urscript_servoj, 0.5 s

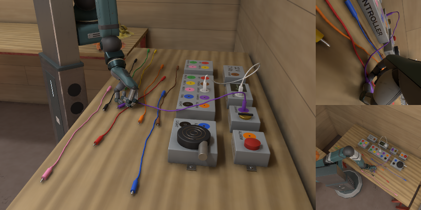R joints 102 44 127 -35 -40, -55 -485 -1, -43 -15 -89, 32 -95 0, 0, tips 18 36 106, 18 59 107, 6 43 69. Torso joints 681. Base. Camera -498 -1288 481, 53 71 -46, 80 -60 0
servoj([1.7836, 0.7648, 2.2079, -0.6151, -0.7029])
rq_move(255)
set_thumb([0.018, 0.036, 0.106])
set_index([0.018, 0.059, 0.107])
set_middle([0.006, 0.043, 0.069])
set_torso([0.681])
set_base([0.000, 0.000, 0.0000])

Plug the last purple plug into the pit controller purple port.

servoj([1.7682, 0.8291, 2.2630, -0.8880, -0.9703])
set_thumb([0.019, 0.043, 0.102])
set_index([0.019, 0.052, 0.104])
set_middle([0.006, 0.044, 0.064])
set_base([0.000, 0.000, -0.0005])
